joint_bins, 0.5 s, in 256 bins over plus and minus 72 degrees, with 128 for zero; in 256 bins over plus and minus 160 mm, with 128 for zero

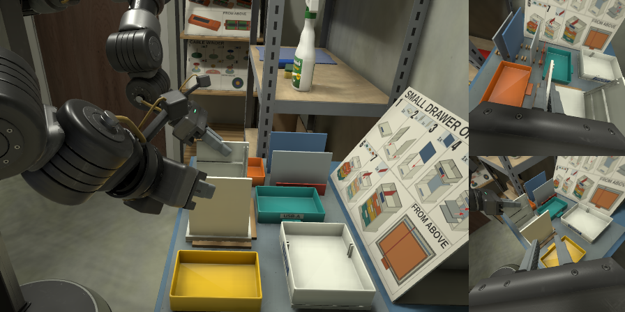R joints 73 46 -66 84 -54 15 -119, 656 -212 1063, 33 74 -59, 91 -40 0, 30. L joints 100 -4 -124 91 -69 -39 17, 652 55 993, 76 12 -64, 16 -99 0, 4. Torso joints 791. Base. Camera 766 -617 1332, -12 88 -46, 99 16 4

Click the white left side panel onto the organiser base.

128 128 128 127 128 128 128 70 126 128 127 125 130 127 126 0 128 128 128 128
